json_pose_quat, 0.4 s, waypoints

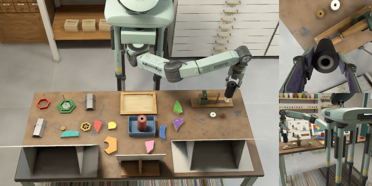R 435 546 170, 0 0 -100, -46 -89 0, 48. Base. Camera 1614 49 1551, -62 -2 -78, -4 100 1
{"arm": {"position": [0.435, 0.546, 0.170], "rotation": [0.001, -0.972, 0.236, 0.000], "gripper": 0.048}, "base": [0.000, 0.000, 0.000]}

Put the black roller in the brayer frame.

{"arm": {"position": [0.435, 0.546, 0.124], "rotation": [0.001, -0.972, 0.236, 0.001], "gripper": 0.040}}
